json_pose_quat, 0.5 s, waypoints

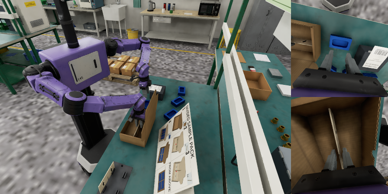R 478 63 44, 0 0 -100, -94 -34 0, 22. L 379 265 130, 11 4 -99, -34 94 0, 40. Base. Camera 916 -433 820, -48 61 -63, 79 61 0
{"right": {"position": [0.478, 0.063, 0.044], "rotation": [0.000, 0.818, -0.576, 0.001], "gripper": 0.022}, "left": {"position": [0.379, 0.265, 0.130], "rotation": [0.060, -0.174, 0.983, 0.009], "gripper": 0.040}, "base": [0.000, 0.000, 0.000]}

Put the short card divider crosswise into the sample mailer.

{"right": {"position": [0.483, 0.029, 0.110], "rotation": [0.003, 0.818, -0.576, 0.012], "gripper": 0.029}}
